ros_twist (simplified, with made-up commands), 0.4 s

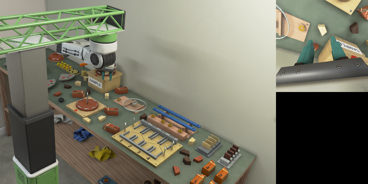R 674 341 185, 8 6 -99, -61 79 0, 44. Base. Camera -601 -1085 1126, 66 58 -48, 69 -72 10

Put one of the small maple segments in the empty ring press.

twist: {linear: {x: 0.043, y: 0.030, z: -0.178}, angular: {x: 0.04, y: -0.04, z: 0.40}}
gripper: {position: 0.044}
cmd_vel: {linear: {x: 0.000, y: 0.000}, angular: {z: 0.000}}
